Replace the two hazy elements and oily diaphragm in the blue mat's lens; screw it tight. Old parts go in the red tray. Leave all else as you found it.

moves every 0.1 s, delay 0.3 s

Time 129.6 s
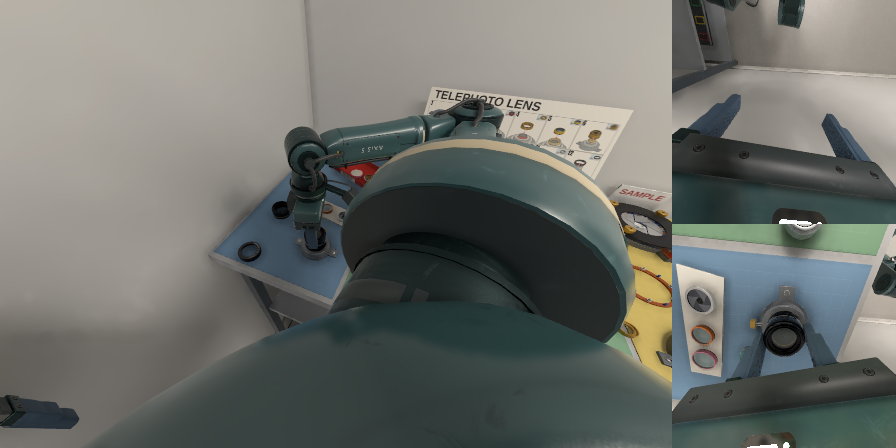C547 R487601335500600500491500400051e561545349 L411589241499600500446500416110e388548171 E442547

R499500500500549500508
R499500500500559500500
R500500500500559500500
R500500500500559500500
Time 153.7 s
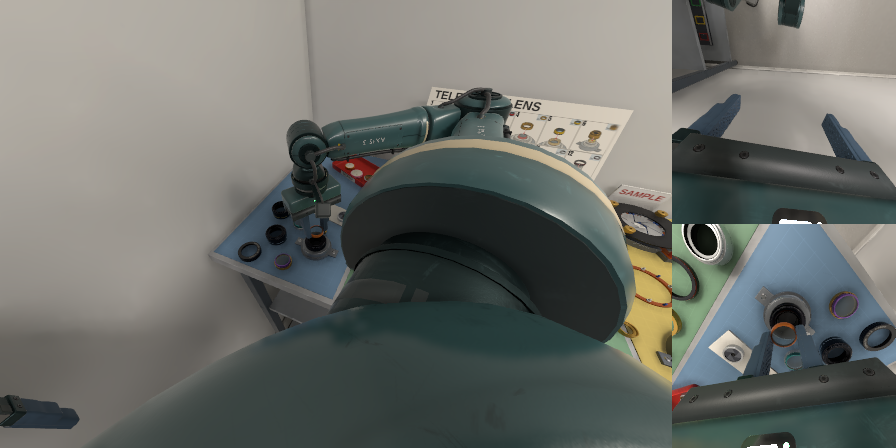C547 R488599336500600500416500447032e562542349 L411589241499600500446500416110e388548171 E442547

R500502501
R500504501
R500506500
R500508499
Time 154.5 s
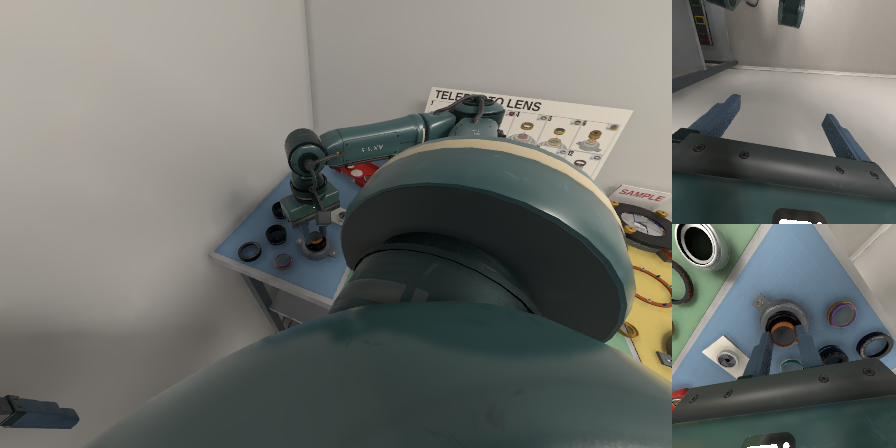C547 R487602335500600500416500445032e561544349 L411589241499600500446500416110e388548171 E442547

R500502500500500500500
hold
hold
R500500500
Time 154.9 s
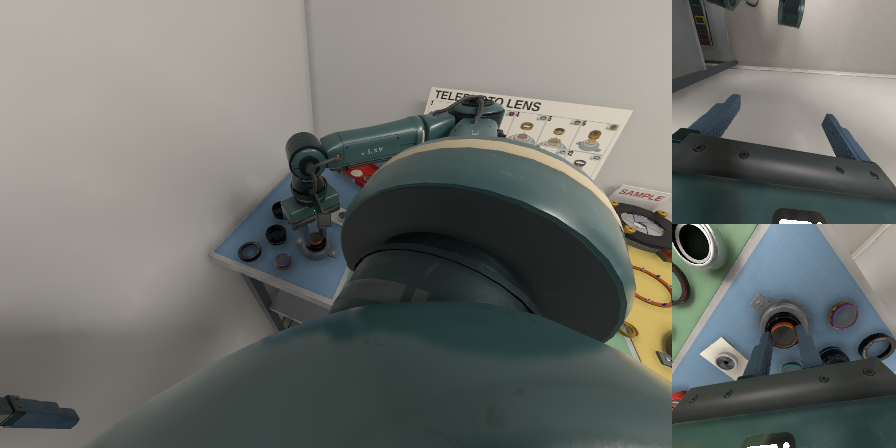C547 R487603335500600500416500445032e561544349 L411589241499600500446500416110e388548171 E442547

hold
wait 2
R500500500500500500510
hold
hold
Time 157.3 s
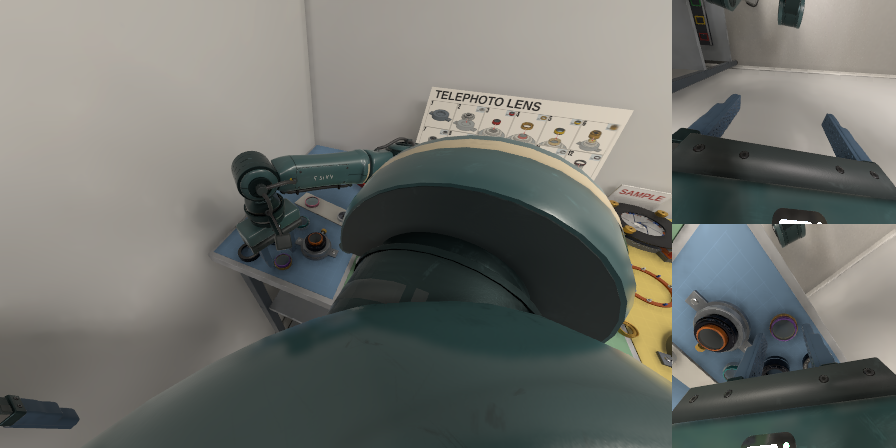C547 R468605324500600500427500432048e536565352 L411589241499600500446500416110e388548171 E442547

R500516499
R501515499
R501509500
R500504500
R500501500500500500460
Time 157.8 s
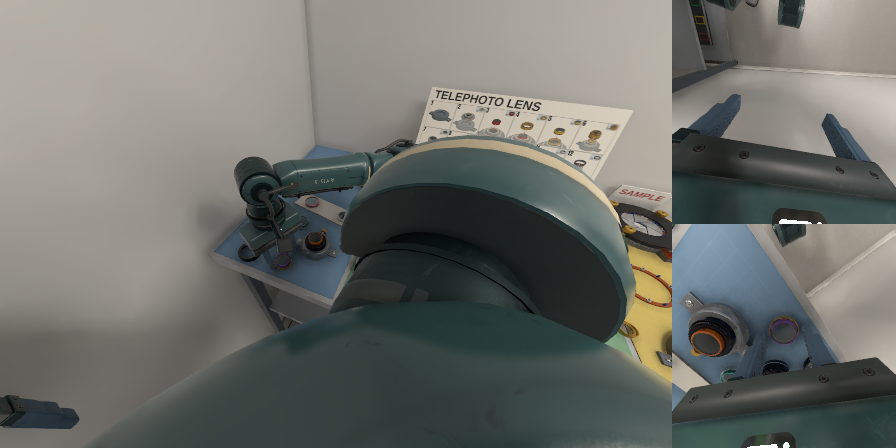C547 R468609324500600500427500432048e537566352 L411589241499600500446500416110e388548171 E442547

R500500500500500500460
R500500500500500500460
R500500500500500500490
R500500500500500500490
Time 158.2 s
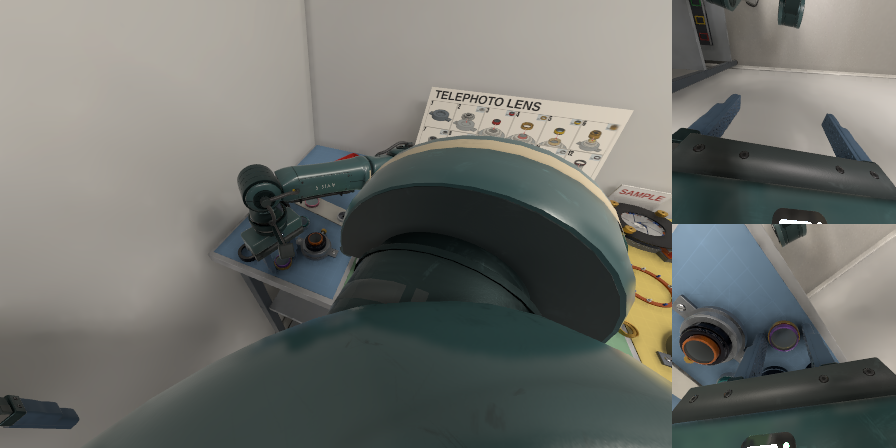C547 R468611324500600500427500432046e538566352 L411589241499600500446500416110e388548171 E442547

R500498500500500500490
R500494500500499500500
R502483502500497500500
R506473504500495500500
R515470509500495500500
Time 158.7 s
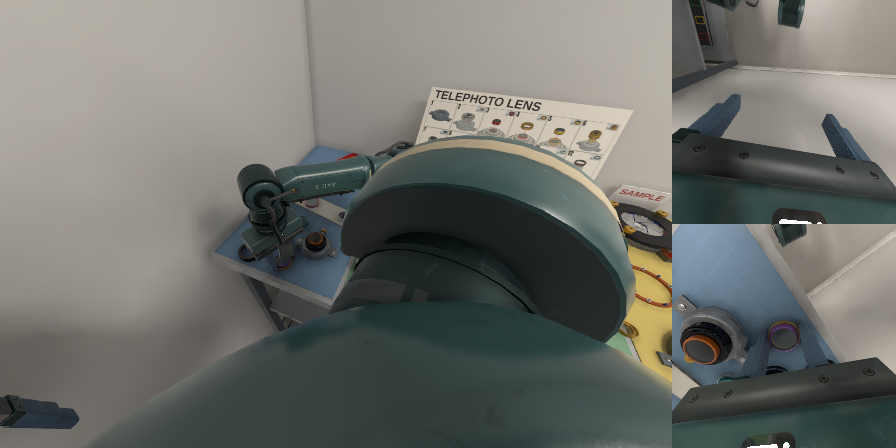C547 R468611324500600500427500432040e538566352 L411589241499600500446500416110e388548171 E442547

R523473514500495500500
R531483518500494500500
R534494519500494500500
R529503517500494500500
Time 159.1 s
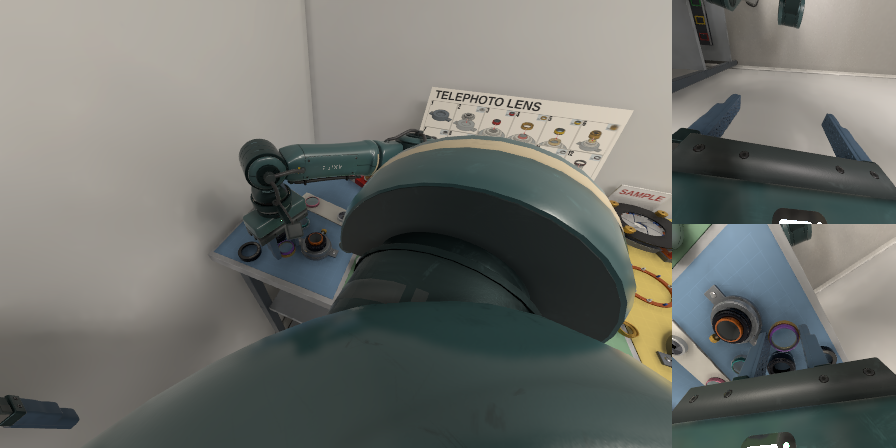C547 R473600326500600500432500427040e540561353 L411589241499600500446500416110e388548171 E442547

R520507512500495500500
R510506506500497499500
R503502502
R500500501
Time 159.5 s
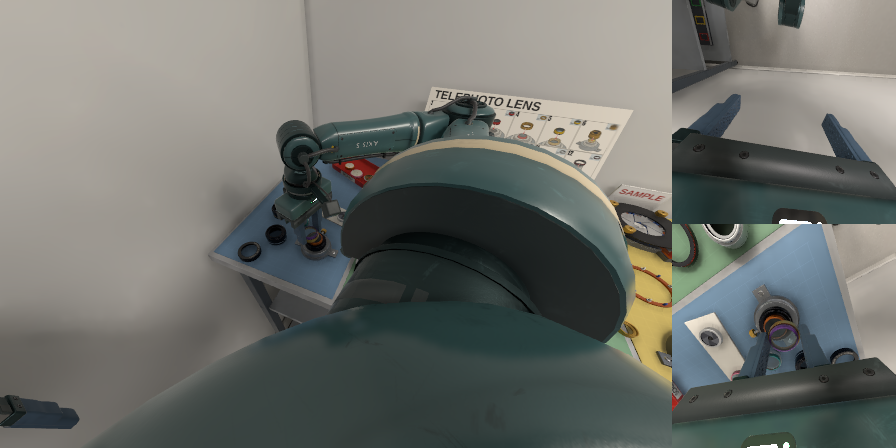C547 R485598334500600500439500421040e558545351 L411589241499600500446500416110e388548171 E442547

hold
R500500500
R500501500
R500503500
R500506500
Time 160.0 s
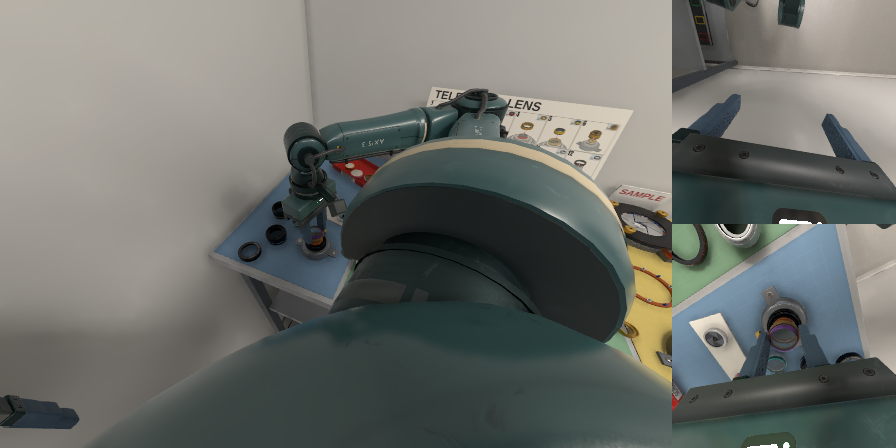C547 R487599335500600500440500420040e561542349 L411589241499600500446500416110e388548171 E442547

R500508499
R500507499
R500505500
R500502500500500501500
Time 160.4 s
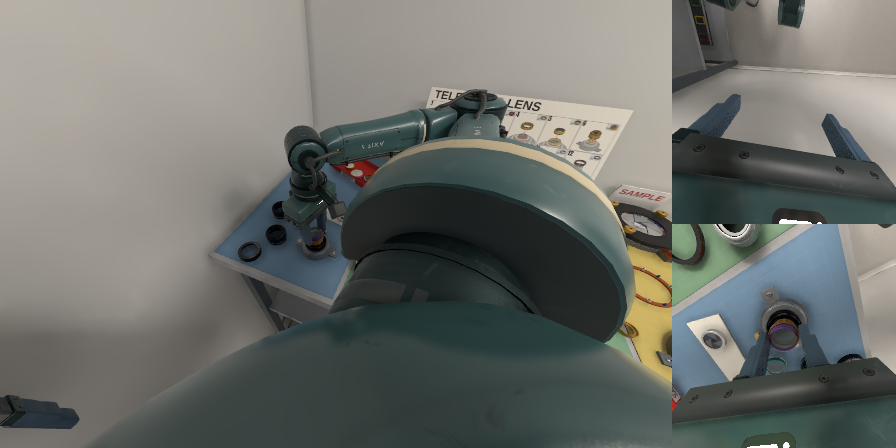C547 R487601335500600500440500420040e561542349 L411589241499600500446500416110e388548171 E442547

hold
hold
R500500500
hold
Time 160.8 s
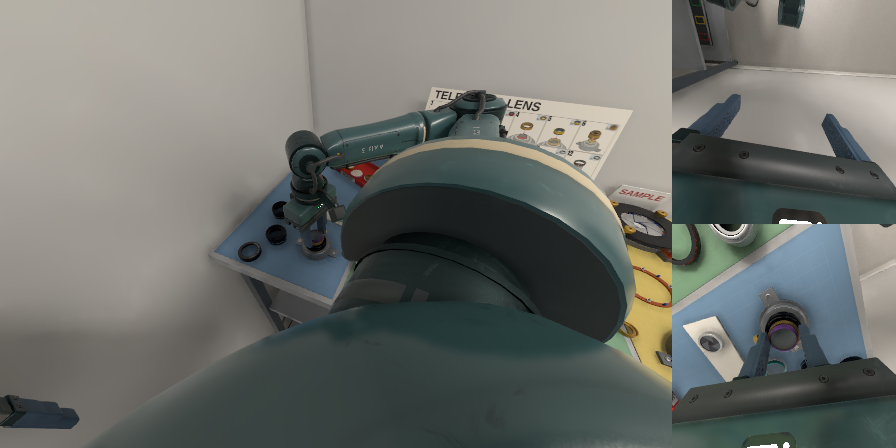C547 R487602335500600500440500420040e561542350 L411589241499600500446500416110e388548172 E442547

hold
hold
R500500500500500500510
R500500500500500500508
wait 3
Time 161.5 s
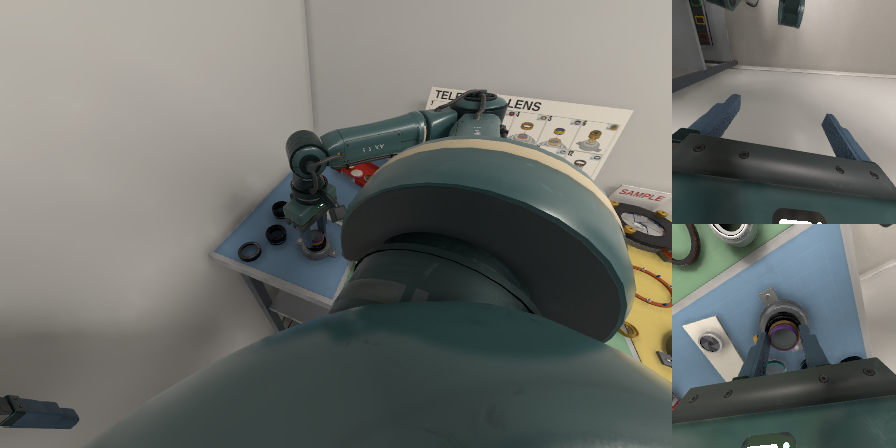C547 R487602335500600500440500420045e561542349 L411589241499600500446500416110e388548171 E442547

R500498500
R500496501
R500491501
R499487501
R486488504500496500500
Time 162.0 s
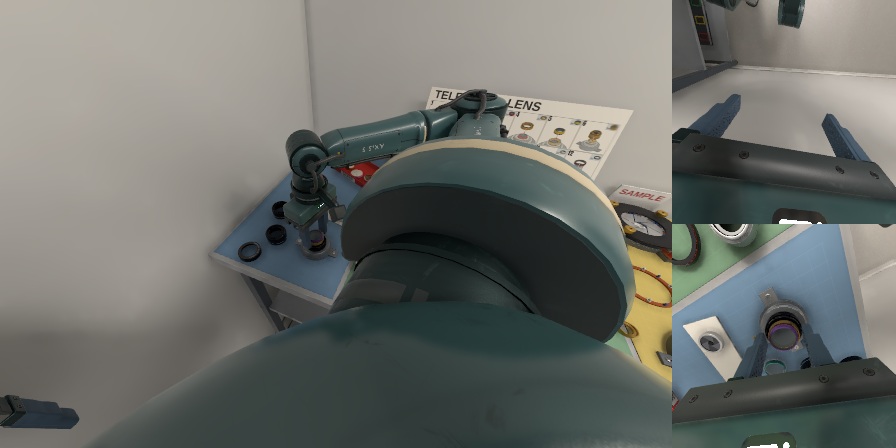C547 R487602335500600500440500420048e561542349 L411589241499600500446500416110e388548171 E442547

R469492509500491500512
R455500514500489500500
R449507516500488500500
R456513513500488500500
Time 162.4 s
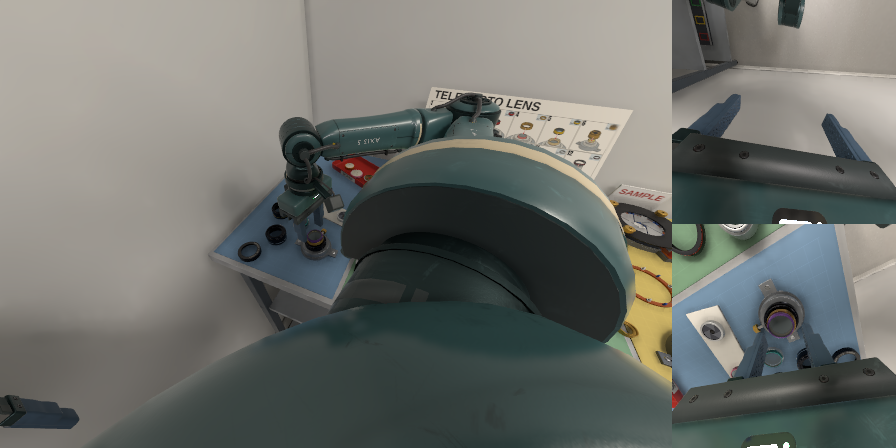C547 R483597336499600500443500418049e559544350 L411589241499600500446500416110e388548172 E442547

R469517509501489500500
R484513506501492500500
R494505502
hold
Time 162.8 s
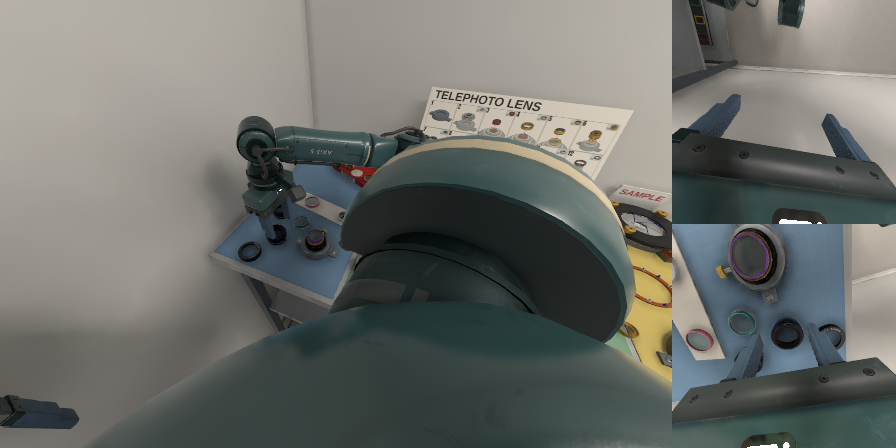C547 R467601339500600499460499408060e542561352 L415590238499600500447500415110e393549168 E442547

hold
R500509501
R500518501
R500516501
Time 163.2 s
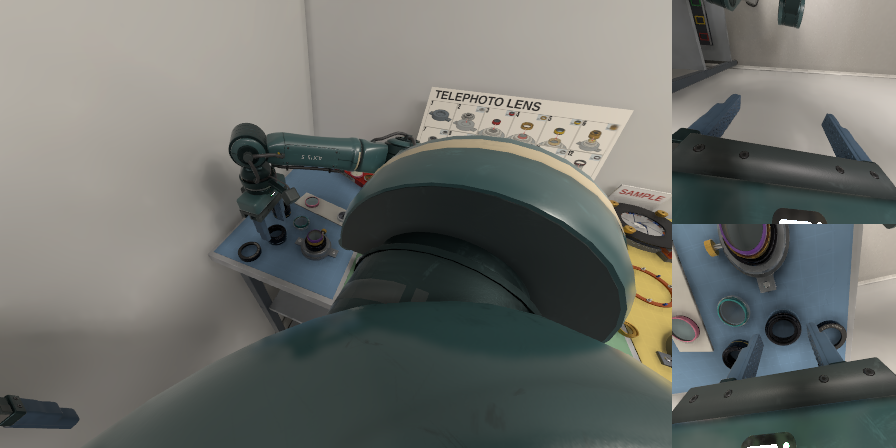C547 R461603343500600500463500407060e535563353 L411589241499600500446500416110e388548171 E442547

R500509500
R500504500
R500502500500500500460
R500501500500500500460
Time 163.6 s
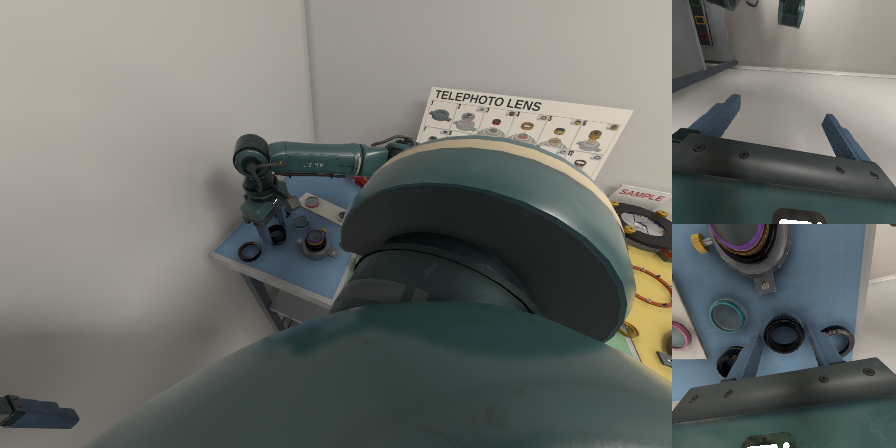C547 R461608343500600500463500407060e536564353 L411589241499600500446500416110e388548171 E442547

R500500500500500500460
R500500500500500500490
R500500500500500500490
R500498500500500500490
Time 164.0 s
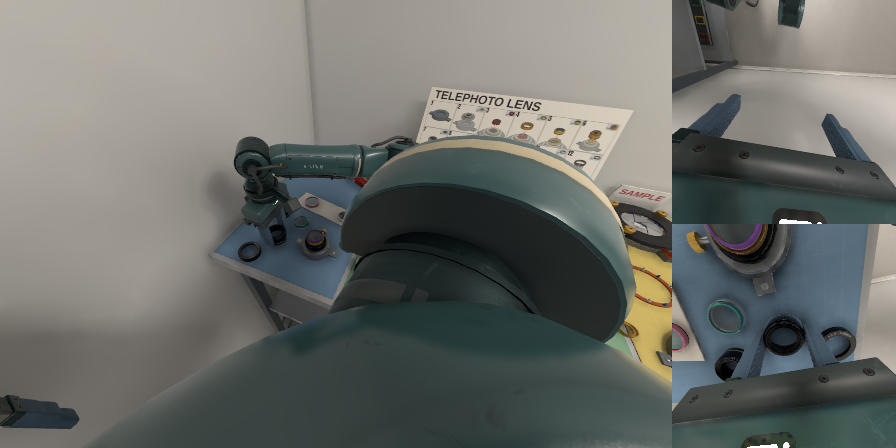C547 R461609343500600500463500407051e536564353 L411589241499600500446500416110e388548171 E442547

R501493500
R504481499500497500500
R510471497500493500500
R522467493500491500500
R534470489500491500500
R543479486499491500500
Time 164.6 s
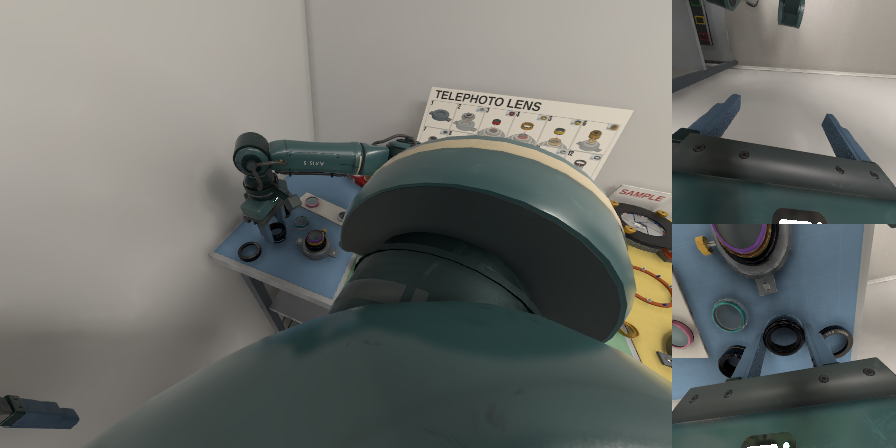C547 R462605343500600500465500406051e536563353 L411589241499600500446500416110e388548171 E442547

R545489486499491499500
R538499488499491499500
R527506491499492499500
R514506495
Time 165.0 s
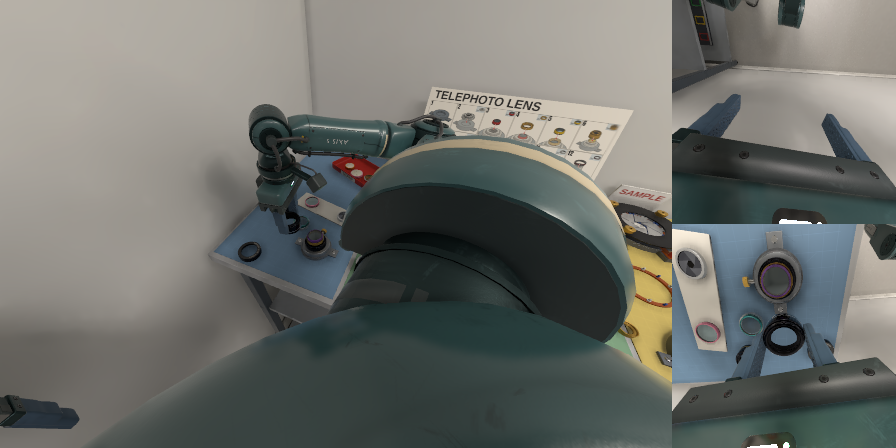C547 R475593339499600500477500403051e548553353 L411589241499600500446500416110e388548171 E442547

R505502498500498500500
hold
hold
R500501501
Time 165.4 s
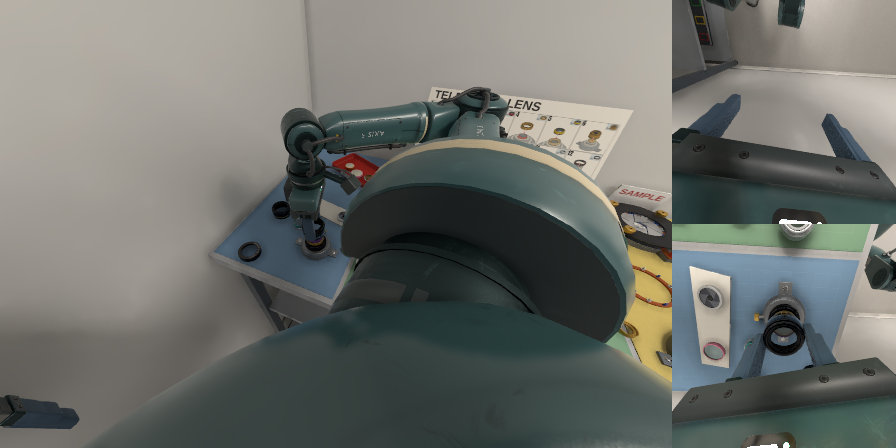C547 R487594335500600500488500401051e561541350 L411589241499600500446500416110e388548171 E442547

R499504501500501500500
R500510500
R500515500
R500514500
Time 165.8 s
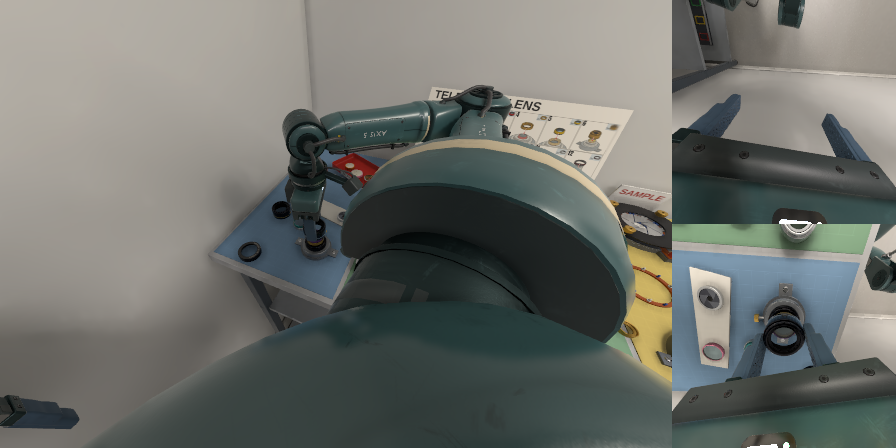C547 R487594335500600500489500401051e561540349 L411589241499600500446500416110e388548171 E442547

R500510500
R500506500
R500503500500504500500
R500502500500523500500
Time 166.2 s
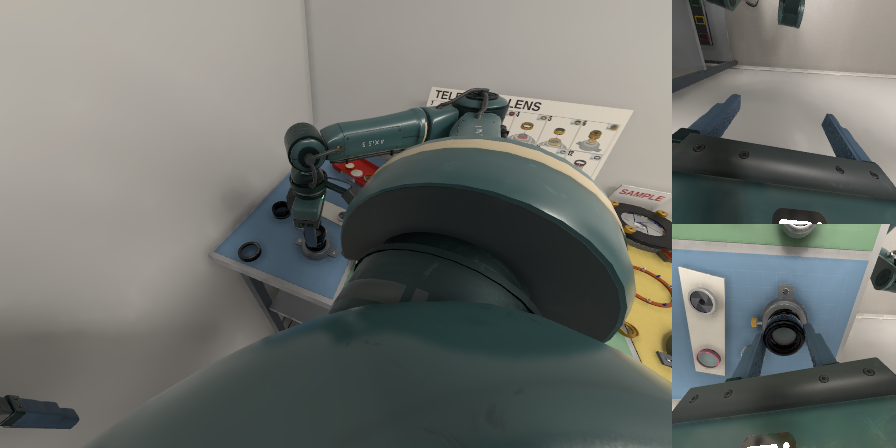C547 R487600335500600500488500401051e561541349 L411589241499600500446500416110e388548171 E442547

R500502500500545500500
R500502500500556500500
R500502500500559500500
R500502500500558500500
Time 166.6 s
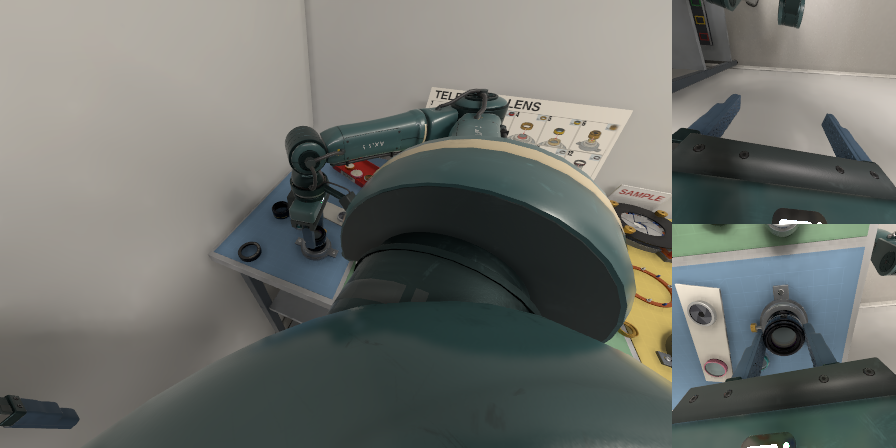C547 R487601335500600500466500406051e561542349 L411589241499600500446500416110e388548172 E442547

R500502500500558499500
R500502500500559499500
R500502500500559499500
R500502500500558499500
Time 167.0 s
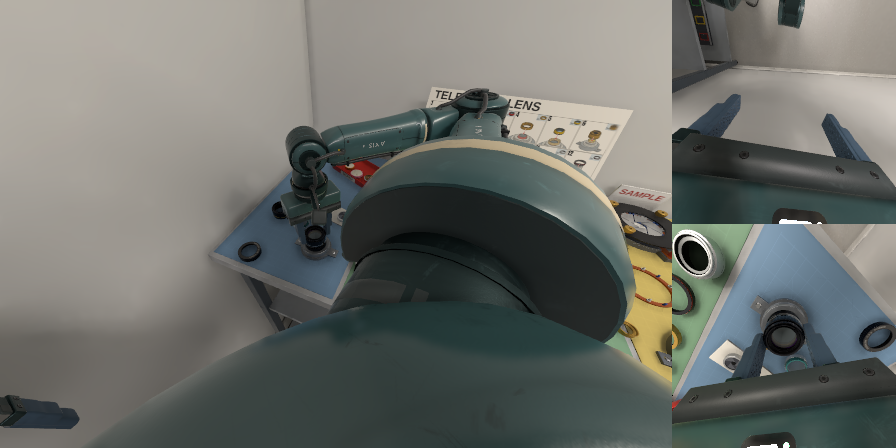C547 R487601335499600500407499463051e561541349 L411589241499600500446500416110e388548171 E442547

R500502500500558499500
R500502500500559499500
R500502500500559499500
R500502500500559499500
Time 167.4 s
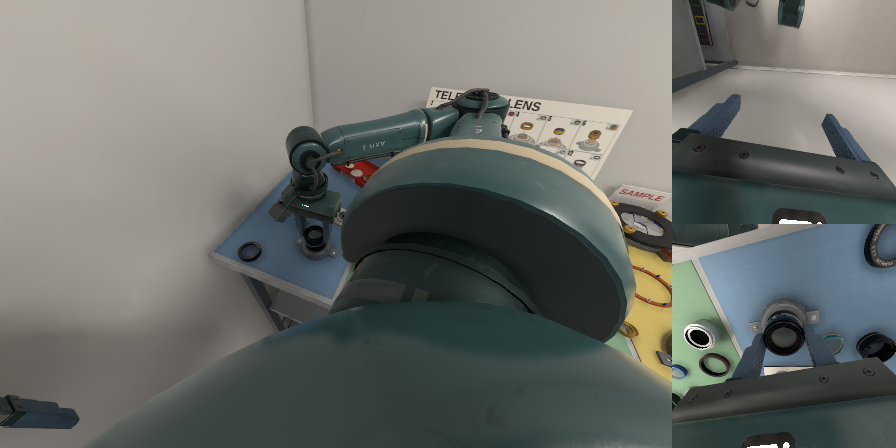C547 R487601335499600500411499546051e561541349 L411589241499600500446500416110e388548171 E442547

R500502500500558499500
R500502500500558500500
R499502500500559500500
R499502500500559500500
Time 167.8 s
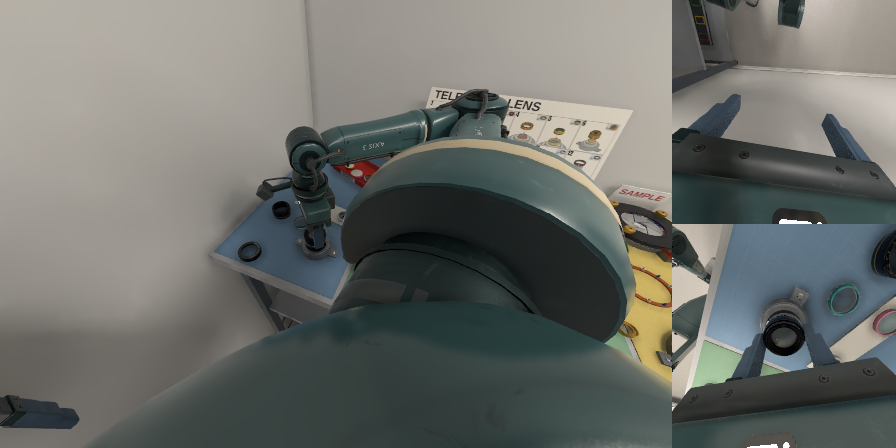C547 R487601335500600500477500597051e561542349 L411589241499600500446500416110e388548172 E442547

R499502500500559500500
R500502500500559500500
R500502500500558500500
R500502500500558500500
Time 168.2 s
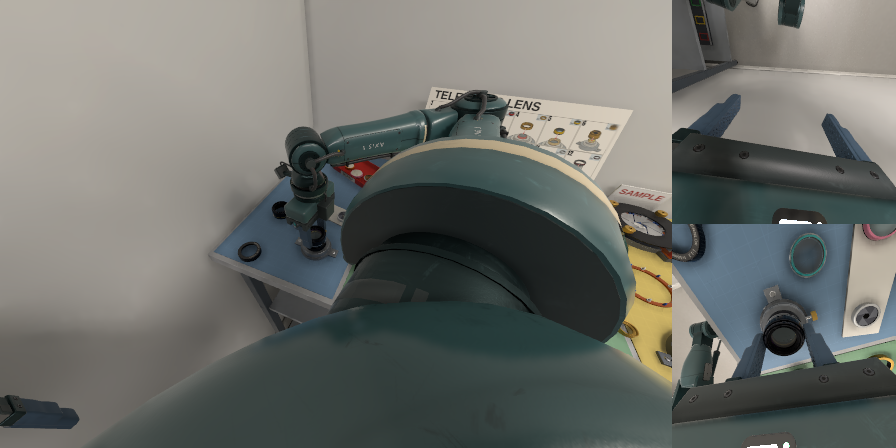C547 R487601335500600500558500581051e561542349 L411589241499600500446500416110e388548171 E442547

R500502500500559500500
R500502500500559500500
R500502500500559500500
R500502500500559500500
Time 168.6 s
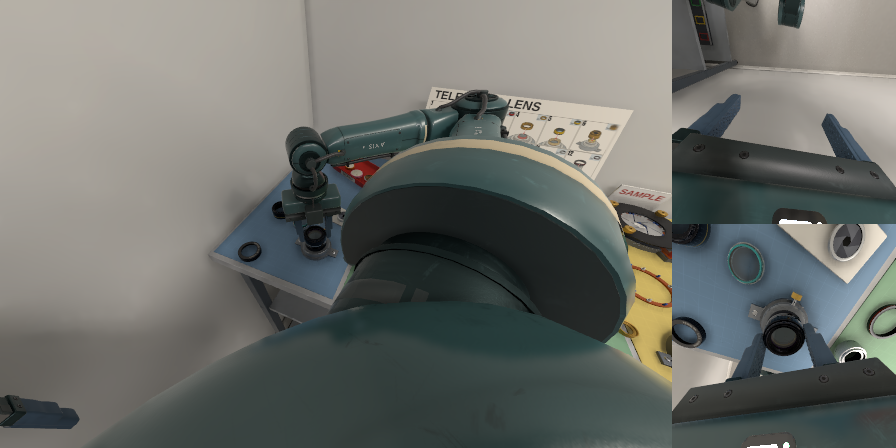C547 R487601335500600500600500510051e561542349 L411589241499600500446500416110e388548172 E442547

R500502500500555499500
R500502500500534499500
R500502500500513500500
hold
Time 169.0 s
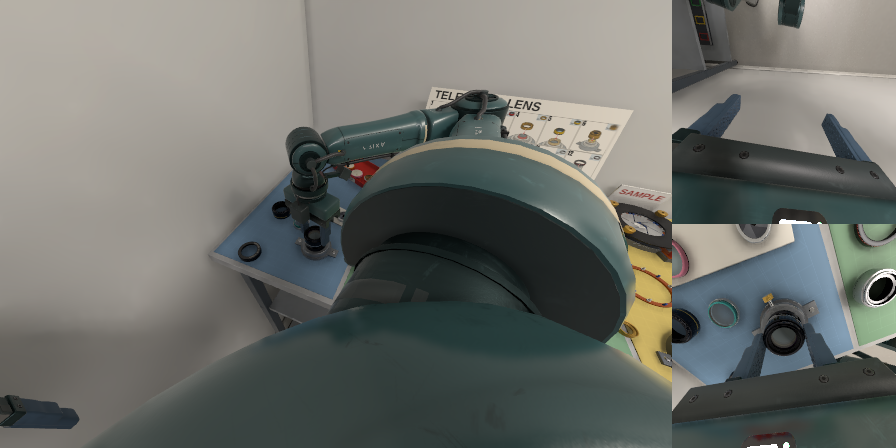C547 R487601335499600500573500431051e561542349 L411589241499600500446500416110e388548171 E442547

hold
R500500500
hold
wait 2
R500501500500476500510
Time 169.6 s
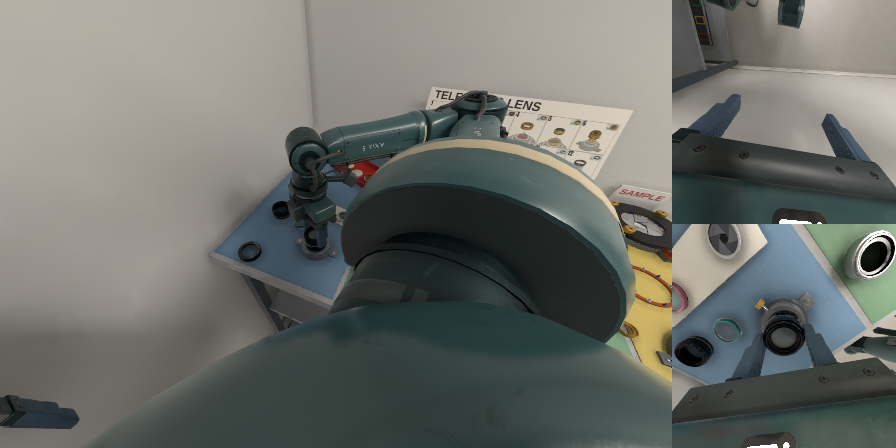C547 R487601335500600500557500418051e561542349 L411589241499600500446500416110e388548171 E442547

R500502500500451500508
R500501500500441500500
R500500500500441500500
R500500500500441500500
R500500500500440500500
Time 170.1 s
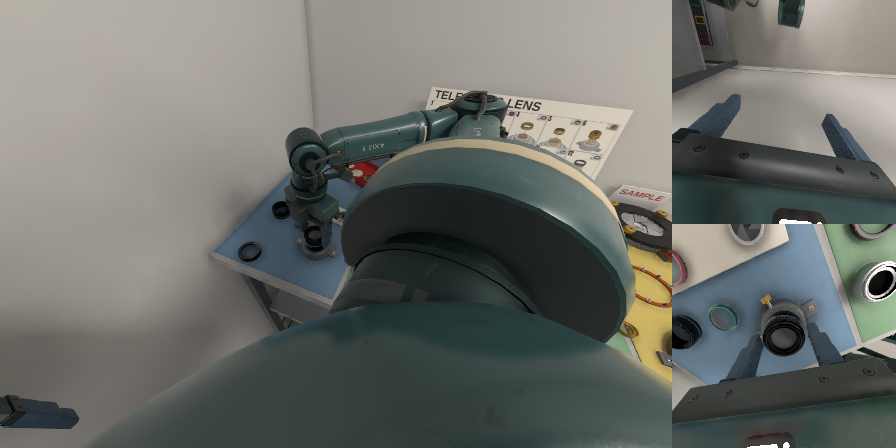C547 R487601335500600500582500443059e561542349 L411589241499600500446500416110e388548171 E442547

R500499500500440500500
R500499500500440500500
R500500500500441500500
R500500500499441500500
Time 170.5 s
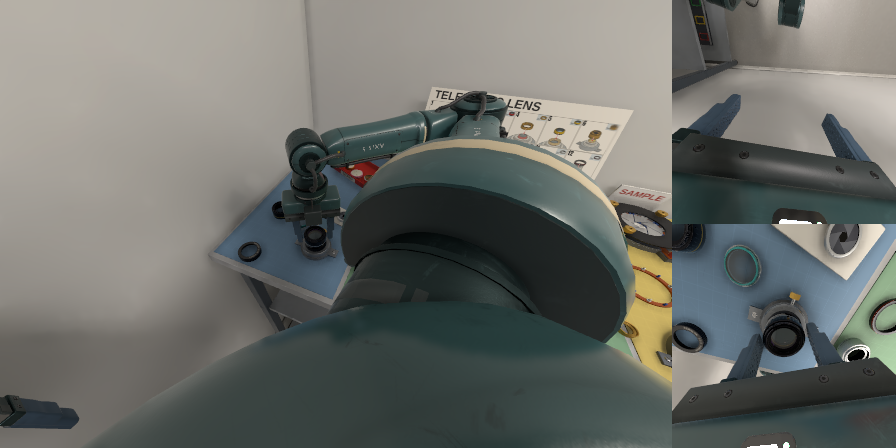C547 R487601335500600500596500527059e561542349 L411589241499600500446500416110e388548171 E442547

R500500500499440500500
R500500501500440500500
R500500500500440500500
R500500500500440500500
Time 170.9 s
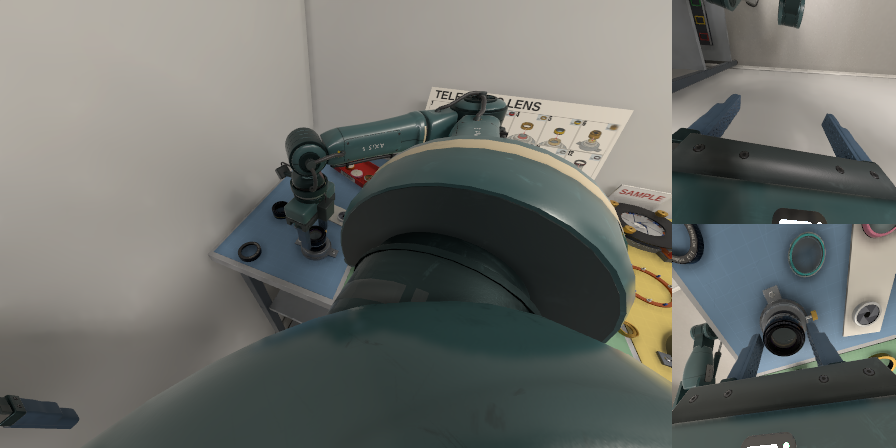C547 R487601335500600500541500591059e561542349 L411589241499600500446500416110e388548171 E442547

R500500500500440500500
R500500500500440500500
R500500500499441500500
R500500500499445500460
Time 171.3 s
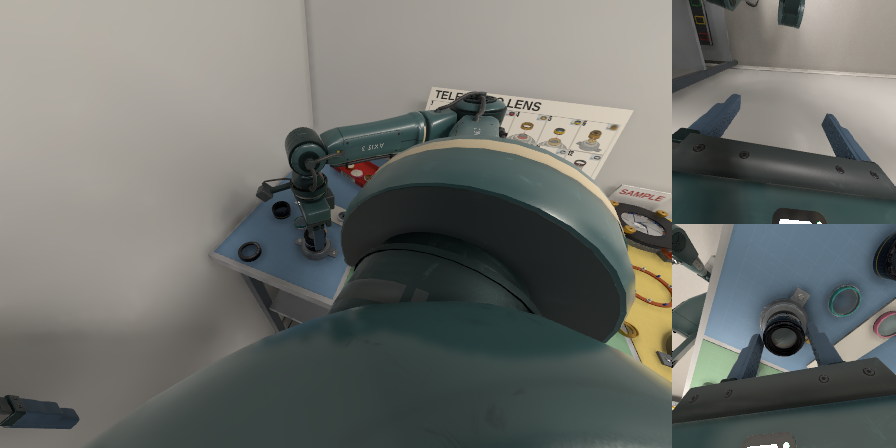C547 R487601335500600500455500589059e561543349 L411589241499600500446500416110e388548171 E442547

R500500500500467500460
R500500500500494500460
R500500500500524500490
R500500500500547500490
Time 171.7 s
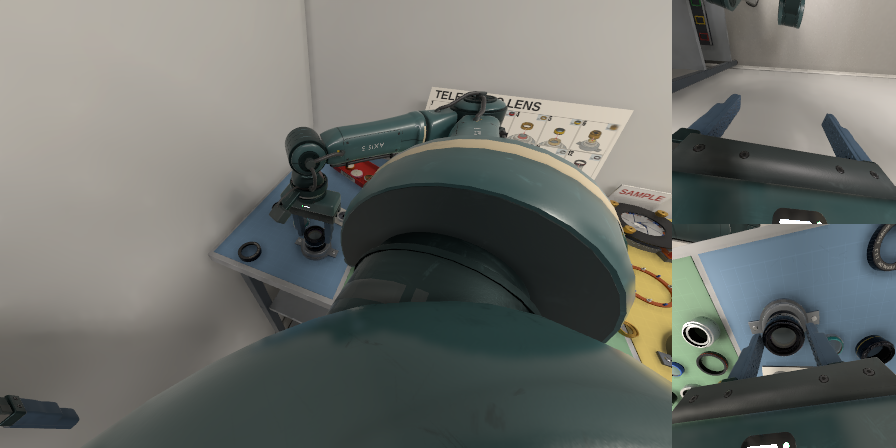C547 R487601335500600500403500525053e561543349 L411589241499600500446500416110e388548171 E442547

R500500500500558500490
R500500500501560500500
R500500500501559500500
R500500500500559500500
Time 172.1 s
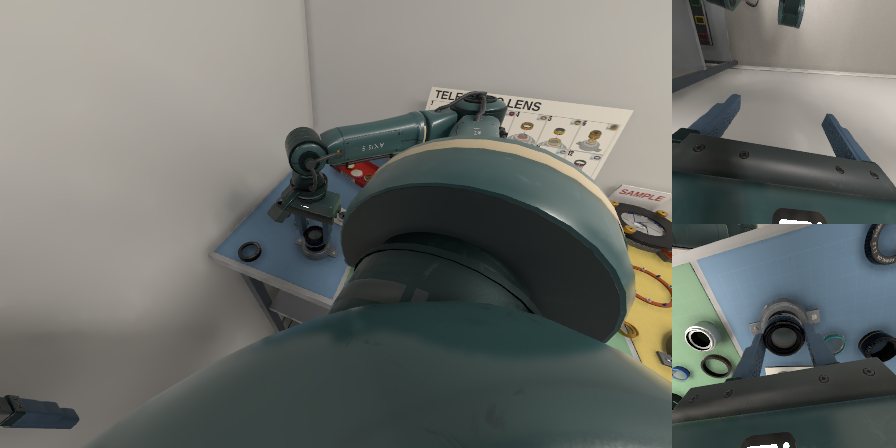C547 R487601335500600500413500548051e561543349 L411589241499600500446500416110e388548171 E442547

R500500500500559500500
R500500500501559500500
R500500500501560500500
R500500500501560500500
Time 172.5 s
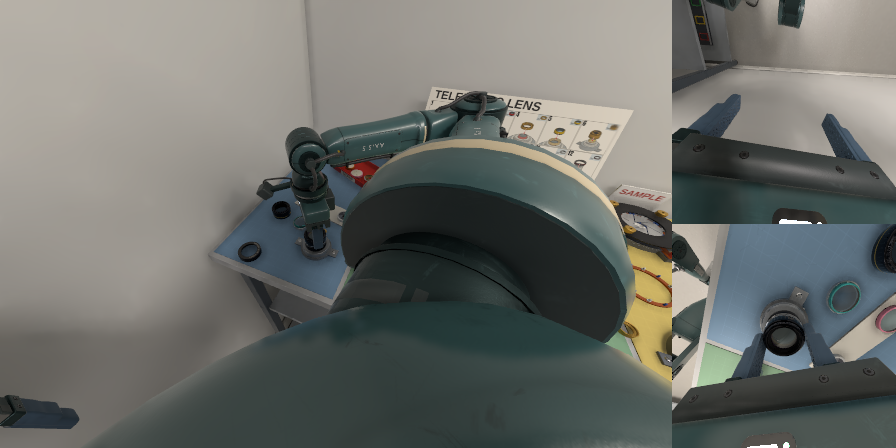C547 R487601335500600500481500598051e561542349 L411589241499600500446500416110e388548171 E442547

R500500500501559499500
R500500500500559499500
R500500500501559499500
R500500500501560499500
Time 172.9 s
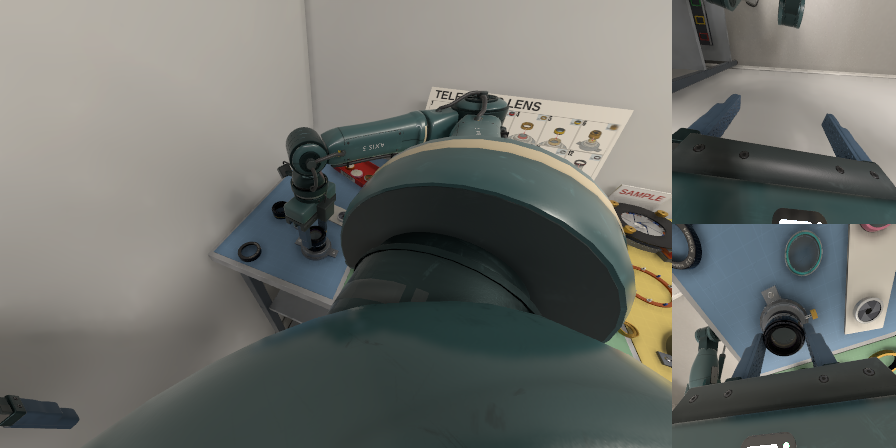C547 R487601335499600500564501577051e562542349 L411589241499600500446500416110e388548171 E442547

R500500500500560499500
R500500500500560499500
R500500500500559499500
R500500500500555499500
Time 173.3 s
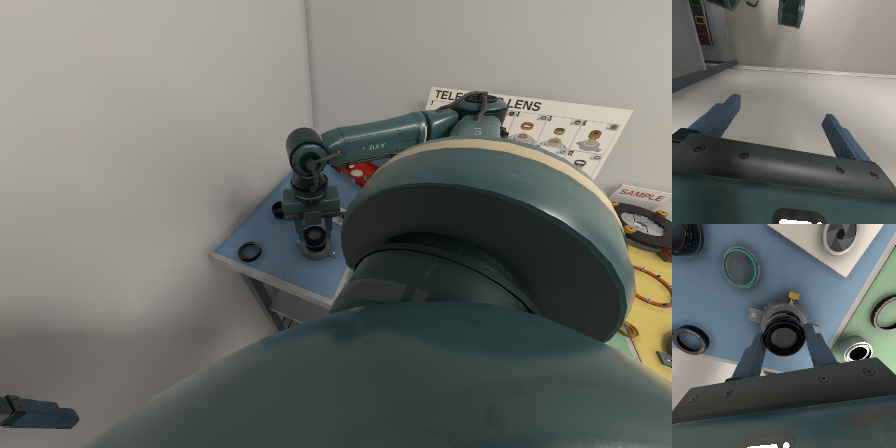C547 R487601335499600500600501501051e561542349 L411589241499600500446500416110e388548171 E442547

R500500500500535499500
hold
hold
hold
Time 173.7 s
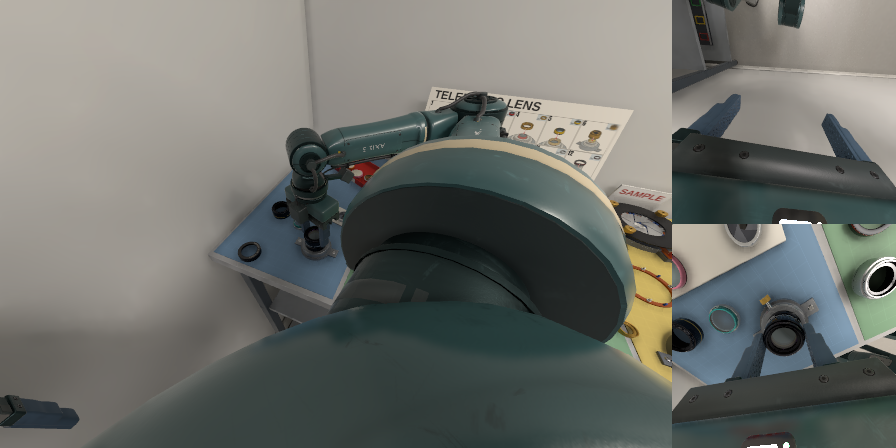C547 R487601335499600500566501425051e561543349 L411589241499600500446500416110e388548171 E442547

R500500500499476500510
R500500500499451500508
R500500500500441499500
R500500500500441500500
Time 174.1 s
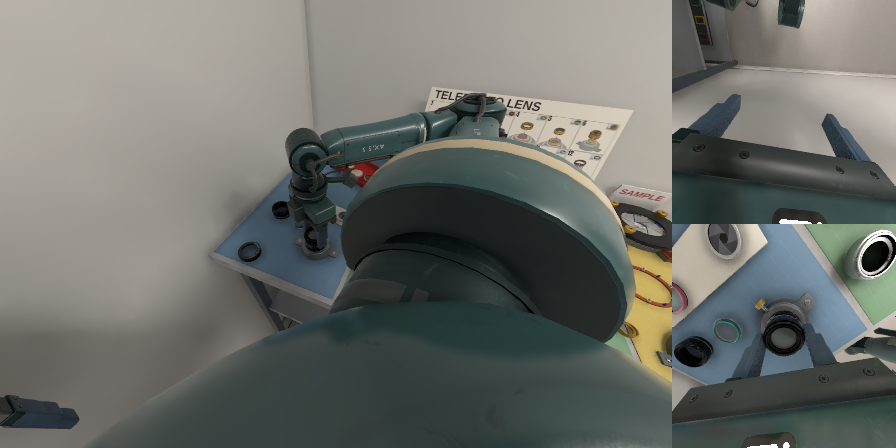C547 R487601335500600500557501418051e561543349 L411589241499600500446500416110e388548171 E442547

R500500500500441500500
R501500500500440500500
R500500500500440500500
R500500500500440500500
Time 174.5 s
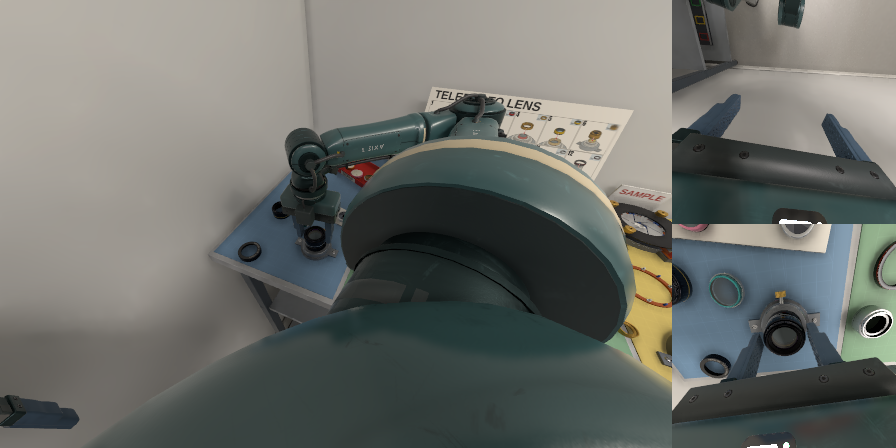C547 R487601335499600500598501483059e561543349 L411589241499600500446500416110e388548171 E442547

R500500500500440500500
R500500500500440500500
R500499500500440500500
R500500500500440500500
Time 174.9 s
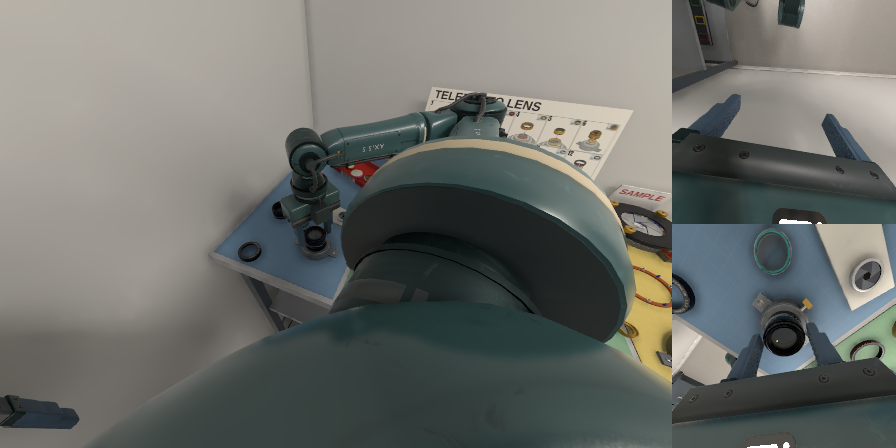C547 R487601335500600500576500565059e561543349 L411589241499600500446500416110e388548171 E442547

R500500500500440500500
R500500500499441500500
R500500500499440500500
R500500501500440500500
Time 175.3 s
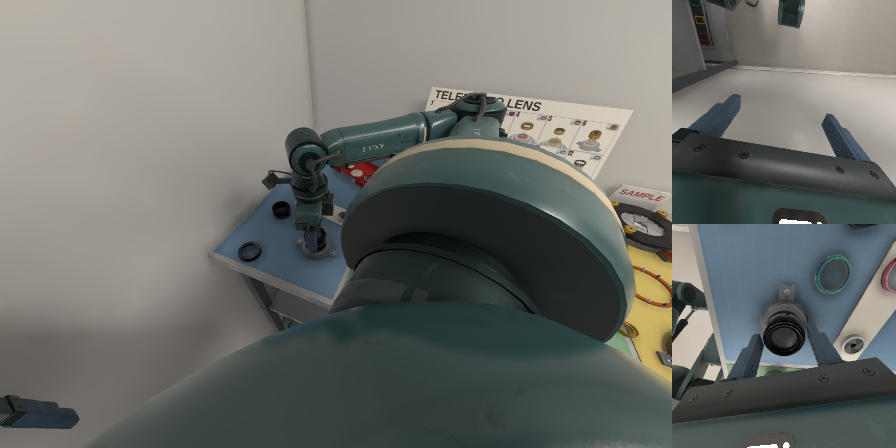C547 R487601335500600500498500600059e561543349 L411589241499600500446500416110e388548171 E442547

R500500500500440500500
R500500500500445500460
R500500500500467500460
R500500500500494500460
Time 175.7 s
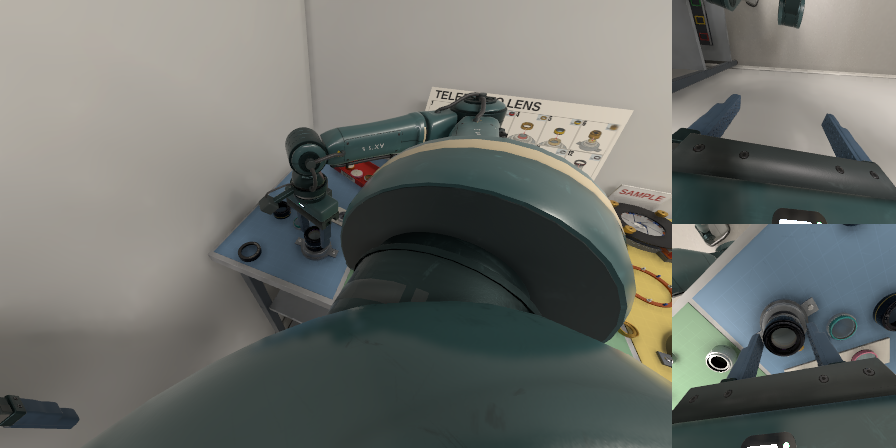C547 R487601335500600500421500562059e561543349 L411589241499600500446500416110e388548171 E442547

R500500500500524500460
R500500500500546500490
R500500500500557500490
R500500500500558500490
